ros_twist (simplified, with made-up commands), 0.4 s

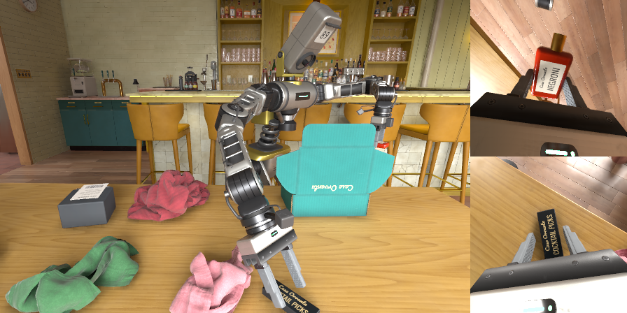R 500 -665 30, 56 -1 -83, -2 -100 0, 56. L 379 190 144, 1 0 -100, 1 100 0, 58. Base. Camera 699 -1004 402, -68 68 -28, 71 71 0

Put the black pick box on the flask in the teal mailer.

right_twist: {linear: {x: -0.001, y: -0.001, z: -0.026}, angular: {x: 0.00, y: 0.00, z: 0.02}}
right_gripper: {position: 0.056}
left_twist: {linear: {x: 0.000, y: 0.000, z: 0.000}, angular: {x: 0.00, y: 0.00, z: 0.00}}
left_gripper: {position: 0.054}
cmd_vel: {linear: {x: 0.000, y: 0.000}, angular: {z: 0.000}}
